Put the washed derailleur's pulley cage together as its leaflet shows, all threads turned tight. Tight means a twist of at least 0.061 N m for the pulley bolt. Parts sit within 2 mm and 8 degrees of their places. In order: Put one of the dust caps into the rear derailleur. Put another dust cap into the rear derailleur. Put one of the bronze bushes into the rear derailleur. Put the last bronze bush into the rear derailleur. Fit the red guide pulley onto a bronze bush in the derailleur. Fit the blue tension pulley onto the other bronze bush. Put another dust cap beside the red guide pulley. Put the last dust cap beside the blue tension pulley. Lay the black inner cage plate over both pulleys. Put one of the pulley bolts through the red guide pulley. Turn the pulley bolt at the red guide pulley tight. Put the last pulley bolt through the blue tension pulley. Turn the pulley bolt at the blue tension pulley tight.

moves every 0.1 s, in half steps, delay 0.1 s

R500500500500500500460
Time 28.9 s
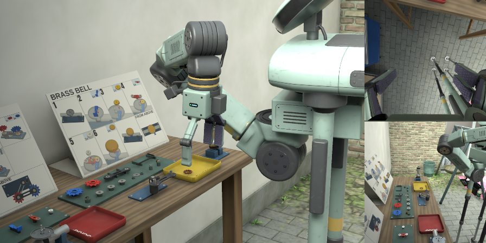C518 R505601506493600503546501589120e492571587

R497502505500500500460
R491506515500500500460
R478514534500500500460
R464522554500500500460
R454530571500492500460e489560567
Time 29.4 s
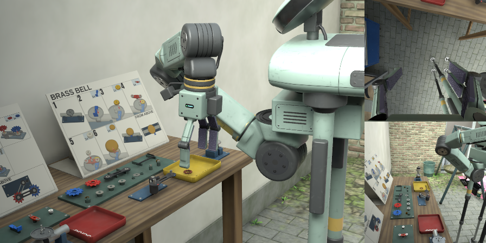C518 R500604514493600502546501589088e491575594

R448534584501478498460e488574574
R444538588502466496460e512560587
R443538590503460497460e542534594
R443538595503458497466e563522597
R444536593503460499500e569516589
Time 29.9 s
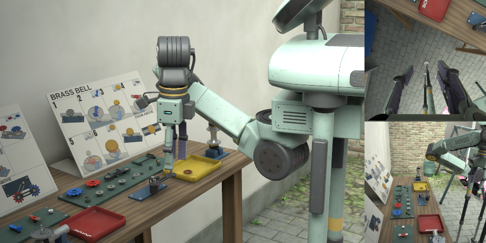C518 R487613535495600502520500598047e497589617

R443536590503460499500e571512579
R442538592503458499500e574506569
R443538590502458496500e566510557
R442538592502458496500e561510548
R442538592501458498500e552516540
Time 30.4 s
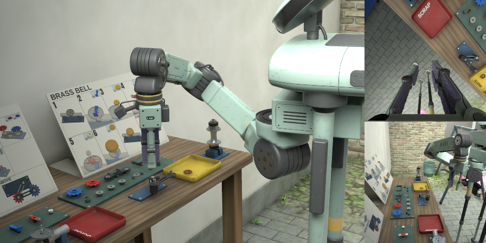C518 R471624561497600501480499598031e514592633

R443536590500458500500e547514533
R444536588501460498500e534520527
R440538591501458498500e529516522
R441540589501458498500e523514517
R443540590502458501500e523506513
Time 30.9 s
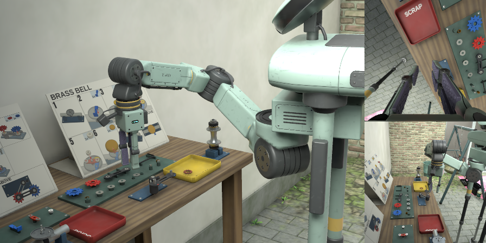C518 R458633582499600500450500587031e523597640

R443542590502458501500e512518512
R442542588500458500500e500524509
R444548582501462498500e498512504
R449556578500468500500e497514503
R461556559502480501500
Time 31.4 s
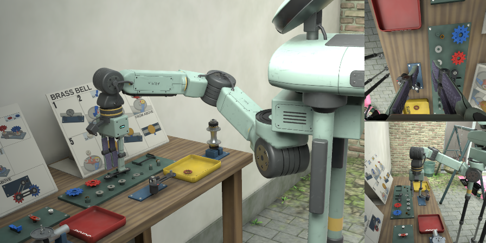C518 R443646607501600499423501563031e525601642

R474556537502490501500
R487542514
R495522502
R499506497499500502500
hold
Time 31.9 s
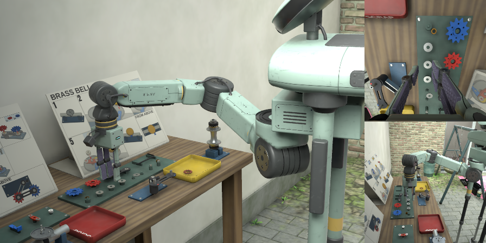C518 R441654610500600500421500561031e524605643

R500500500
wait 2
R497506501
R494512504
R493516506
R494516504
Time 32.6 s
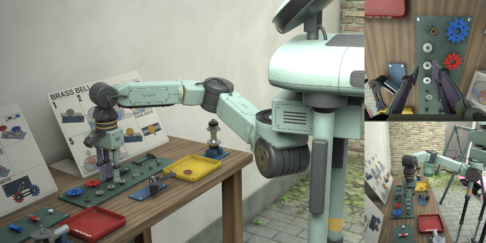C518 R440655610500600500421500562031e523607643

R497516503
R497514501
R500514500
R500514500
R500512500
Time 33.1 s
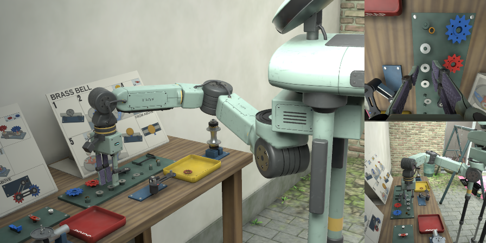C518 R440659611500600500421500561031e523608644

R500508500
R500504500
R500502500
R500502500500500500485
hold
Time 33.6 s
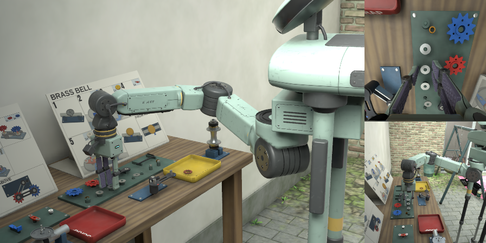C518 R440661611500600500421500562030e523609644

hold
hold
hold
hold
R500498500500500500493
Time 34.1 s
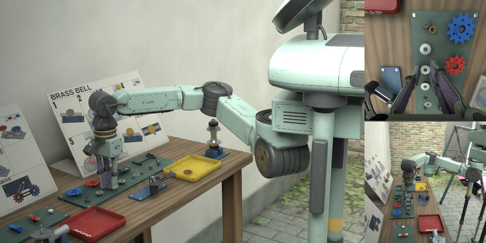C518 R440661611500600500421500562021e523609644

R500498500500500500504
hold
hold
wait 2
R500490500
R503476499
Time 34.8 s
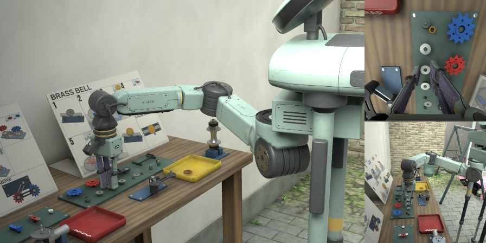C518 R440659611500600500421500562021e523609644

R510458498
R520448494
R545444483
R572450474
R589456469
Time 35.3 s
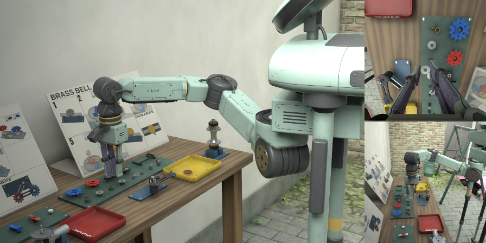C518 R451647607499600500421499561021e530602645

R592464468
R592468468
R585472469
R569480475
R550490482
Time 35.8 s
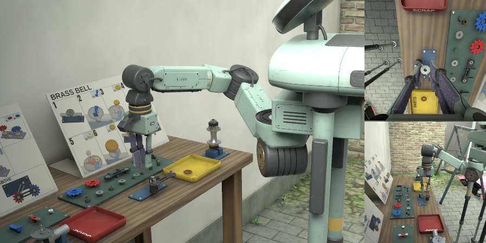C518 R470640600499600500421499561021e545598647

R527498490
R511502496
hold
R500502500
hold
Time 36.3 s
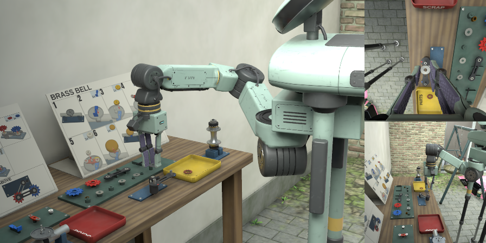C518 R474640598500600500421500561021e547598648

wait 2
R498512499
R498526499
R498540499
R500544500
R500534500
